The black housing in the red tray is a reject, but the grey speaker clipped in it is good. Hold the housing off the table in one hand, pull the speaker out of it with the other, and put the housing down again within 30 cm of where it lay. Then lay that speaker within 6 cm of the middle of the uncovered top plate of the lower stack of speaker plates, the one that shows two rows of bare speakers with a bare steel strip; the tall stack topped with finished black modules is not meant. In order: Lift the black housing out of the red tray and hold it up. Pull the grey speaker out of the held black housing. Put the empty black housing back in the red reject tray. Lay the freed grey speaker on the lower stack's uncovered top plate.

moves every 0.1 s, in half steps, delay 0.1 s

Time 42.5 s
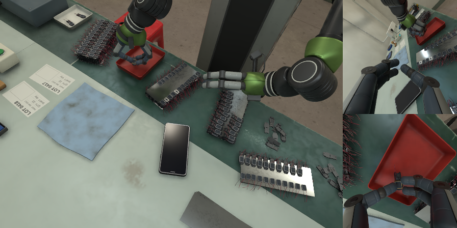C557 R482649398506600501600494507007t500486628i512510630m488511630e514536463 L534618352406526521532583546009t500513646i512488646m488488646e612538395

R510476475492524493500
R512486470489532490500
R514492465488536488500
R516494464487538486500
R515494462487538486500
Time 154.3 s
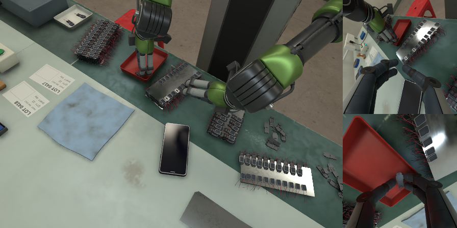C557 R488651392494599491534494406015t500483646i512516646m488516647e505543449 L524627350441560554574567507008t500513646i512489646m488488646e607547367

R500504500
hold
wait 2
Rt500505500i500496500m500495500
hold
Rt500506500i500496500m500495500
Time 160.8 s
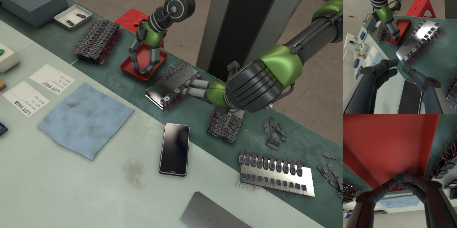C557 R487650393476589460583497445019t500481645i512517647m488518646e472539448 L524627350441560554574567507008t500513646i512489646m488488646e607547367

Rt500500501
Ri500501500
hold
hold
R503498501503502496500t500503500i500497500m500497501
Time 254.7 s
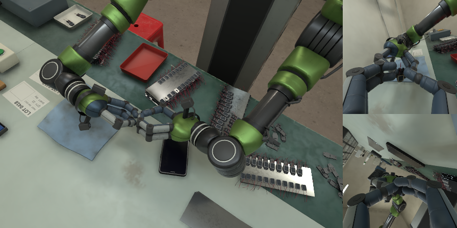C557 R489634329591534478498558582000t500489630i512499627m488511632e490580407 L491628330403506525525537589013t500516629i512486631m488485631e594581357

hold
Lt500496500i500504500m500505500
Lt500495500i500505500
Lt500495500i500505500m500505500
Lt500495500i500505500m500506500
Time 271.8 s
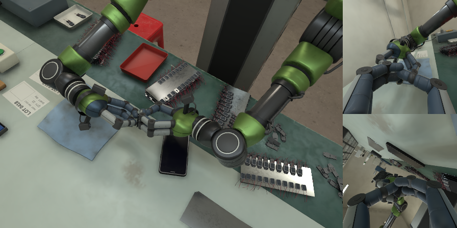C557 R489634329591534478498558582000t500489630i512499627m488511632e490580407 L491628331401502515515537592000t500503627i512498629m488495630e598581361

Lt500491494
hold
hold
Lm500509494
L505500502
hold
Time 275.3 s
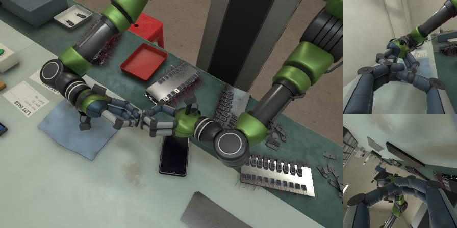C557 R489634329591534478498558582000t500489630i512499627m488511632e490580407 L492628331401502515515537592000t500501626i512500628m488496632e598581362

Lm500516488
hold
L507500501
Lt500486489
hold
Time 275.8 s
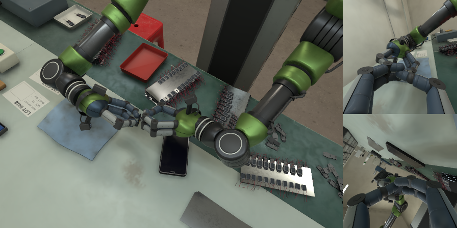C557 R489634329591534478498558582000t500489630i512499627m488511632e490580407 L492628331401502515515537592000t500501626i512500628m488495632e598581362

hold
Lm500517487
L507500501
L510500502
hold
hold
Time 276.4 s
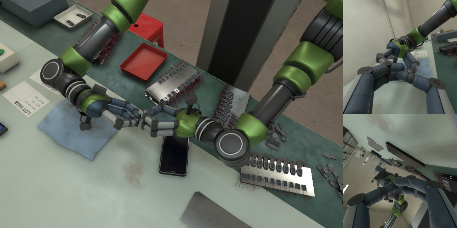C557 R489634329591534478498557582000t500489630i512499627m488511632e490580407 L493628331401501515515537592000t500501627i512500628m488495633e598581362

hold
hold
L510500502
hold
L512502501i500512493
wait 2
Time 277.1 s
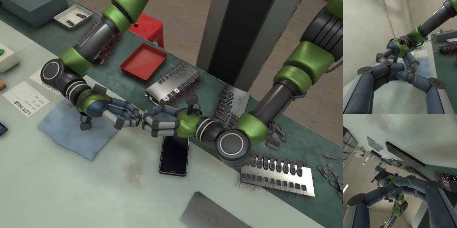C557 R490634329591534478498558582000t500489630i512499627m488511632e491580407 L493628331401501515515537592000t500500626i512501628m488496633e598581362

Lt500489491m500517486
Lt500490492
L508500503
hold
hold
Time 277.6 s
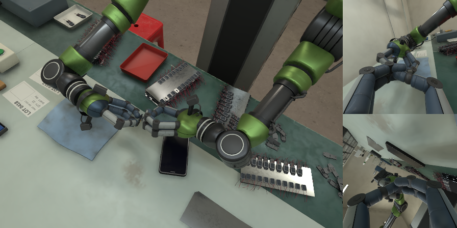C557 R490634330591534479498558582000t500489630i512499627m488511632e491580407 L493628331401501515515537592000t500496624i512503627m488497633e598581362

Lt500490493i500510495
Lt500492494i500508496m500515487
Lt500495497i500505498m500513490
Lt500499499i500502500m500510492
Lt500502501i500499502m500507494
Lt500505503i500497503m500505495
hold
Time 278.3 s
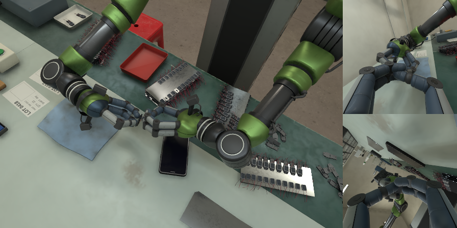C557 R489634330591534478498558582000t500489630i512499627m488511632e490580407 L494628331401501515515537592000t500498625i512502628m488497635e598581362

Lt500504502i500497503m500505495
Li500496503
Lt500504501
Lt500504501
Lt500505501i500495503
hold
Li500494504
Lt500504502
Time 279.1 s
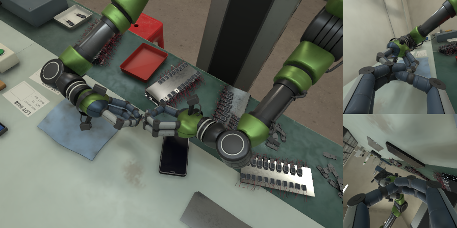C557 R489634330591534478498558582000t500489630i512499627m488511632e490580407 L494629331401501515515537592000t500501624i512502628m488497635e598581362

hold
Lt500505502
Lt500505501i500493505
Rt500510494i500499499m500485490
hold
hold
Li500492505
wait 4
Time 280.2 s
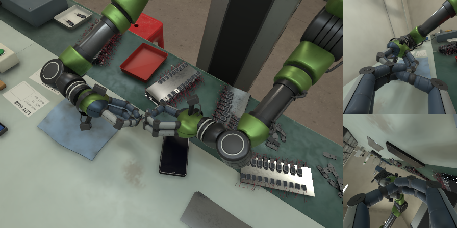C557 R489634329591534478498558582000t500489630i512499627m488511632e490580407 L494629331401501515515537592000t500502624i512503627m488496635e598581362

hold
hold
hold
hold
hold
hold
hold
hold
Lt500504502
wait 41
L507502501
hold
L509504500
hold
hold
Lt500508502i500487505m500501495
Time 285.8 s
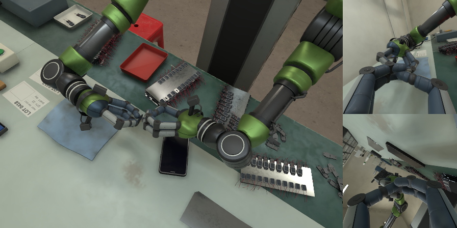C557 R489634329591534478498558582000t500489630i512499627m488511632e490580407 L494629331401501515515537592000t500502624i512503627m488496635e598581362

hold
L505500502
Lt500504502i500491504m500504494
L504500500500500500500t500497499i500498502m500509492
L506500499t500488494i500505498m500514488
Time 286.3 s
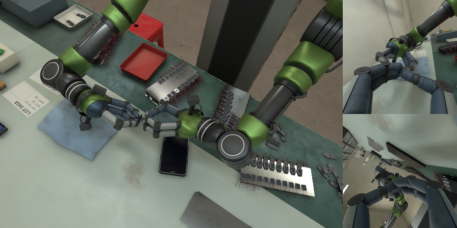C557 R489634329591534478498558582000t500488631i512499627m488510632e490580407 L494629331401501516515537592000t500509625i512496628m488492635e598581362

Lt500483489i500510494m500519484
L509502500t500484491i500511495m500520485
Lt500493498i500505500m500515489
Lt500498500i500503502m500511491
Lt500502502i500500503m500508493
Lt500505504i500497505m500505495
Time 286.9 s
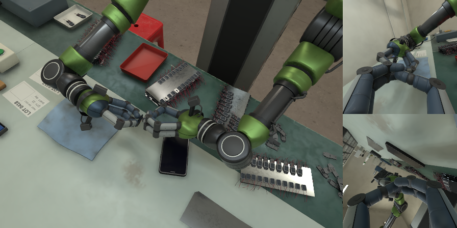C557 R490635330591534479498558582000t500488631i512499627m488510632e490580407 L494629331401501516515537592000t500500623i512500627m488496635e598581362

Lt500509504i500492505m500501495
L507502501
Lt500505501m500503494
Lt500499498i500498501m500508492
Rt500512492 Lt500490492i500505497m500514488
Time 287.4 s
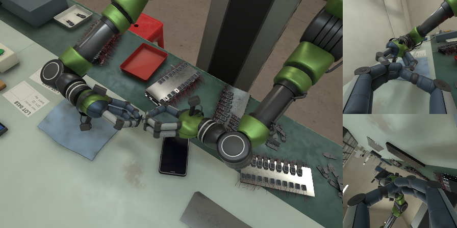C557 R489634329591534478498558582000t500488631i512499627m488510632e490580407 L494629331401501516515537592000t500508627i512496629m488492636e598581362

L508502498t500484488i500510494m500519484
L509502500m500518484
L512502501t500494496i500504499m500513487
Lt500495500i500505502m500513490
Lt500502502i500498503m500502496
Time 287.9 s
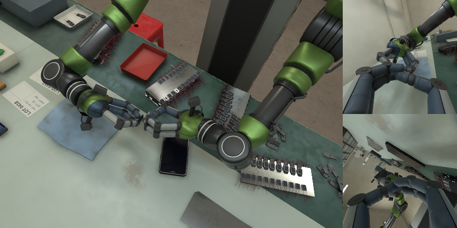C557 R489634329591535478498558582000t500488631i512499627m488510632e490580407 L495630331401501516515537592000t500500621i512499626m488500630e598581362

Lt500506504i500495505m500499499
Lt500508504i500493504m500497499
Li500495504m500498499
hold
hold
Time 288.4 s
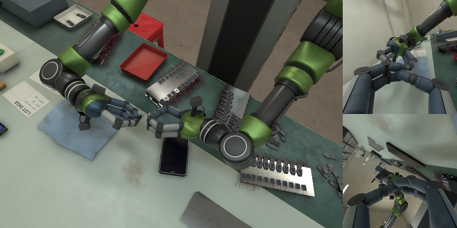C557 R489634329591534478498558582000t500488631i512499627m488510632e490580407 L496630331401501516515537592000t500506625i512494631m488498630e599581363

L505500502t500507502i500494501m500494501
L511500499t500518502i500484501m500487500
L515500499t500523501i500480499m500477500
L519498498t500517501i500483499m500480500
L519498498
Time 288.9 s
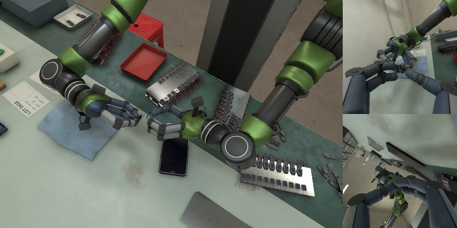C557 R489634329591534478498558582000t500488631i512499627m488510632e490580407 L497630331401501516515537592030t500527628i512478632m488481631e599581363

L517498499t500502501i500496500m500494500
hold
L507498501t500499500
Lt500499500
hold
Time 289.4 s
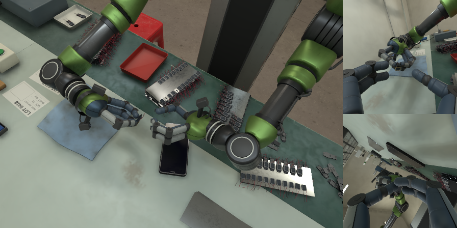C557 R489634329591534478498558582000t500488631i512499627m488510632e490580407 L499629330401501516515537592042t500531629i512471631m488472631e599580364

Lt500499500
Li500501499
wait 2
L515500499
L529500495
L538502486506496495500
L536506478515492489500
R500496500497502499500 L522512472525488484500
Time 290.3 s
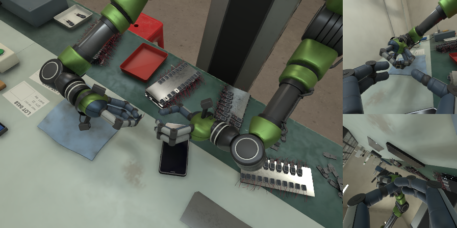C557 R489634329591534478498558582000t500488631i512499627m488510632e490580407 L503630329401502515515535592041t500530629i512472630m488472631e600580366

R498494496495502498500 L504516467534486477500
R497492495492504497500 L493518466537484476500
R497490493490504498500 L486518467539484475500
R497488493488504499500 L488518470541484474500
R497488493488504499500 L489518472541486474500
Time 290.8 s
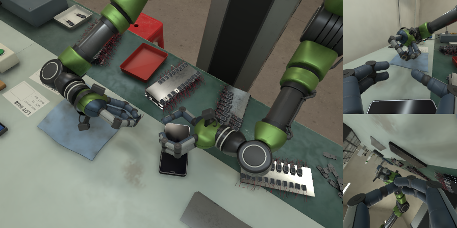C557 R488633328591532475500561579000t500488631i512499627m488510632e490580407 L504633323401515507509511599041t500530629i512472630m488472631e598581364

R497488493488504497500 L490518474541486474500
R497490493488506497500 L491518476541486474500
R497490493488506497500 L490518478541486474500
R497490495489506496500 L491516480542488476500
R497490495490504498500 L491516482542488476500
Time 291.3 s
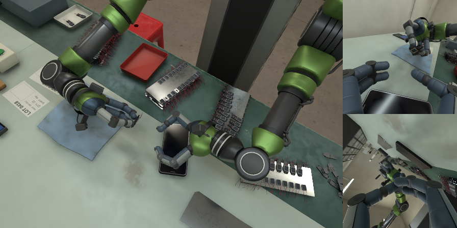C557 R487631327591528470504567574000t500488630i512499627m488510632e489579407 L502637317405530504499482598041t500530629i512472630m488472631e595581360

R497490493490504498500 L493514486543488475500
R497490493488504499500t500512492m500486491 L493512486543490475500
R497490493488504497500 L495512489544490477500
R497490495489504496500 L496510491542492478500
R497490495490504498500 L497508493542492478500
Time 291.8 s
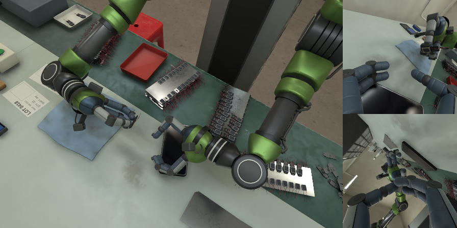C557 R486629325590525465507572569000t500489630i512499627m488511632e488579406 L500641314411544509487455588041t500530629i512472630m488472631e593581356

R500492496493504499500 L497506493542492478500
L498504496544492477500
L496502497545494479500
L496500497545494479500
L497498499545496479500
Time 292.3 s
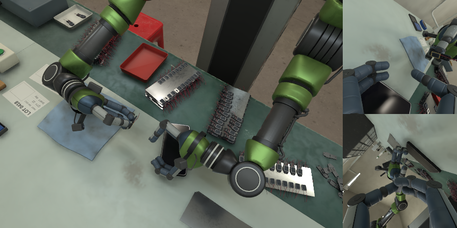C557 R486628324590522462509575566000t500489630i512499627m488511632e489579406 L499642313417553519474434570041t500530629i512472630m488472631e590581352

L498496501545496479500
L496492502545496479500
L497490504546496480500
L497486504546498480500
L498484505546498480500
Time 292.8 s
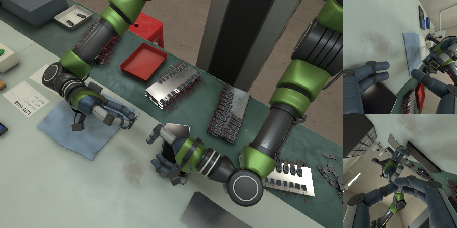C557 R486628324590522462509575566000t500489630i512499627m488511632e489579406 L499641314424556534462420546041t500530629i512472630m488472631e588581349

L498482505546498480500
L498480505547500482500
L497478504547500482500
L499474503547502482500
L499472503547502482500
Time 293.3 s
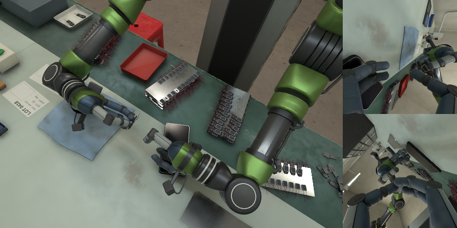C557 R486628324590522462509575566000t500489630i512499627m488511632e489579406 L498638315431551551451415519041t500530629i512472630m488472631e586580345

L499470503548502484500
L499466503548502484500
L498464501548504484500
L498462501548504484500
L497460499546504485500
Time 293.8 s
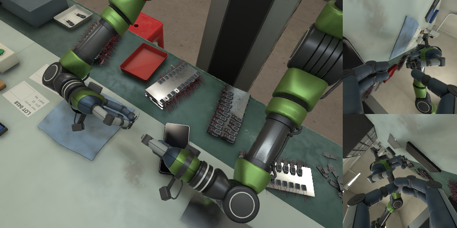C557 R486628324590522462509575566000t500489630i512499627m488511632e489579406 L498631315437539567442419493041t500530629i512472630m488472631e583579341

L499458498547506487500
L498456496547506487500
L499456494545506487500
L498458492541506489500
L500468496533504491500
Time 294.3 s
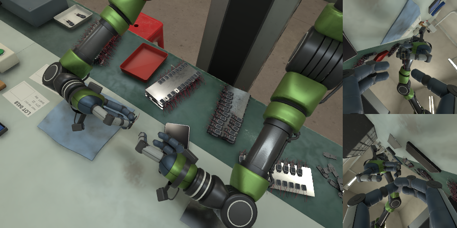C557 R486628324590522462509575566000t500489630i512499627m488511632e489579406 L498623315443521579434431471041t500530629i512472630m488472631e581578337

L500476496525504492500
L500484500
hold
L501496502
hold
